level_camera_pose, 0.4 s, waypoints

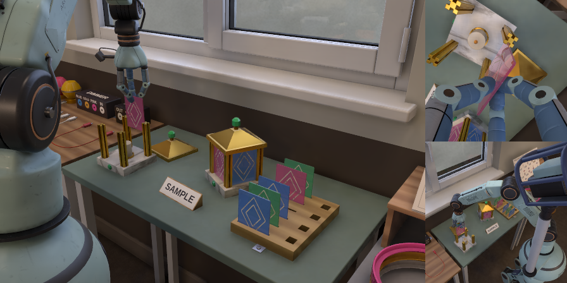R -230 351 1115, 0 100 0, 63 0 77, 1, tips 0 -9 147, 7 5 148, -6 5 146. Base. Camera 547, 0 41 91, 100 1 0
R443588529500600500563500577001t500500500i500500500m500500500 B500500500

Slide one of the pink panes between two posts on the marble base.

R443602529499600500563500577000t500512494i497493497m506491495
